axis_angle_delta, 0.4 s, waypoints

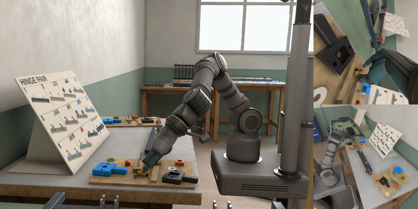R 403 424 38, 51 -20 -84, 37 93 0, 13, tips 13 21 104, 13 58 105, 5 36 63. Base. Camera 336 1143 327, 7 -98 -17, -100 -7 2

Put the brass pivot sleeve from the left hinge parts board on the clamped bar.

position: 0.7 -0.1 -1.0; rotation: -0.01 0.00 -1.00 10.6; gripper: 1.4; thumb: 0.0 -0.1 0.0; index: 0.0 0.0 0.0; middle: 0.0 0.0 -0.1
base: 0.0 0.0 0.0
